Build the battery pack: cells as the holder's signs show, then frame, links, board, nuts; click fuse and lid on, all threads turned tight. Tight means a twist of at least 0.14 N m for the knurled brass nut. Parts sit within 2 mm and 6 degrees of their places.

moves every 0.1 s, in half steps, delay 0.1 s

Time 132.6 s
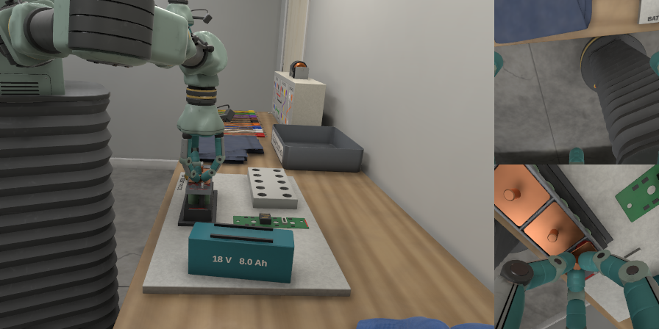C518 R478569436500600500541500409004t500490646i509505646m492504646e457499370 L446515554500600500547500412142t500582647i571459647m429459647e395469600

R496506500
R496504500t500505497i492495495m508497496
Rt500502499i497498499m503499499
Rt500499500i501500500m499500500
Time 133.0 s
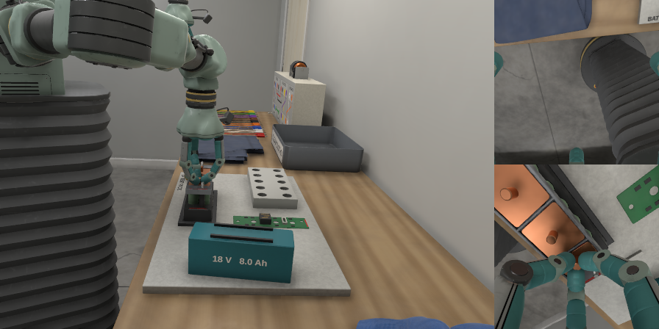C518 R478570436500600500542500409005t500489646i510505646m492504646e457499370 L446515554500600500547500412142t500582647i571459647m429459647e395469600

Rt500498500i502501500m498501500
Rt500497500i503502500m497501500
Rt500497500m497502500
hold
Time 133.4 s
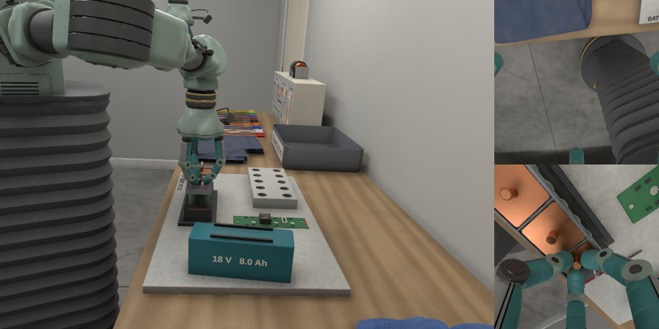C518 R478570436500600500542500409010t500487646i512507646m490505647e457499370 L446515554500600500547500412142t500582647i571459647m429459647e395470600

hold
R498496501
R498488501
R498478501
R496470500m498502500
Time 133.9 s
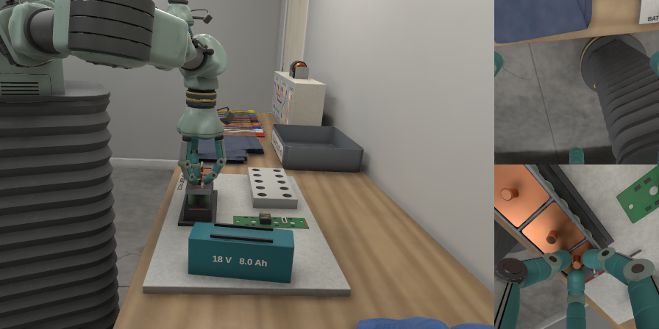C518 R478570436500600500542500409013t500485646i513508647m488506647e457499370 L446515554500600500547500412142t500582647i571459647m429459647e395470600

R496468502t500499500
R496476500
R498486501
hold
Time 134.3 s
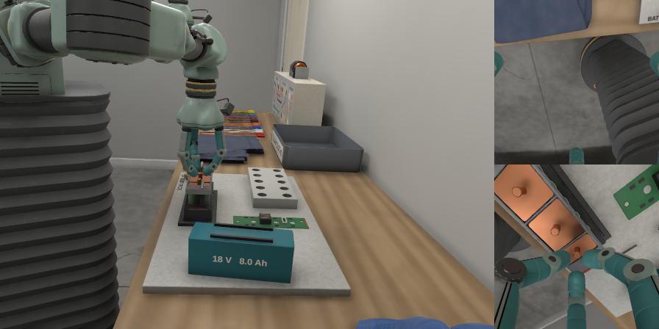C518 R478565436500600500542500409015t500485646i513508647m486508647e457498369 L446515554500600500547500412142t500582647i571459647m429459647e395469600

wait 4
R496498502
hold
hold
hold
R512492501500492500500t500491500i508505500m493504500
R530492498500482500500t500489500i510506500m491505500
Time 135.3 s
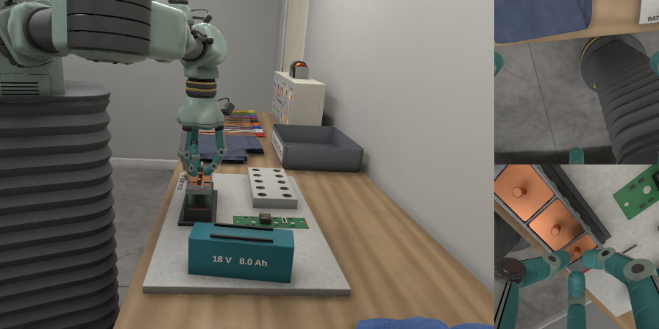C518 R478565436500600500542500409015t500484646i513508647m486508647e457498369 L446515554500600500547500412142t500582647i571459647m429459647e395470600

R557498498500472500500
R574512497500466500500m495503500e524486526
R585522496499462498500
R588526497499460498500
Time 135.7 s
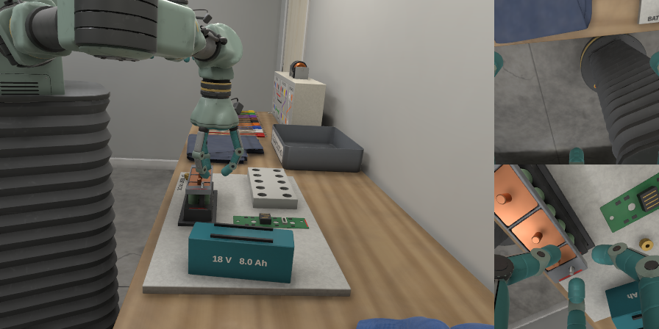C518 R487566436499600500555501416036t500474646i523513647m478513647e459497372 L446515554500600500547500412142t500582647i571459647m429459647e395470600

R585530496499458498500
R583534497502458499500
R578542495501460497500
R568550497501462497500
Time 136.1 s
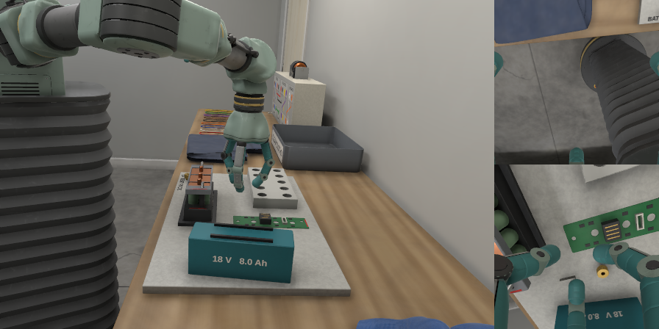C518 R503572435499600500575501433038t500474646i523513647m477514647e465496378 L446515554500600500547500412142t500582647i571459647m429459647e395470600

R546554497499466498500
R527550500500472500500
R509532500500482500500
hold
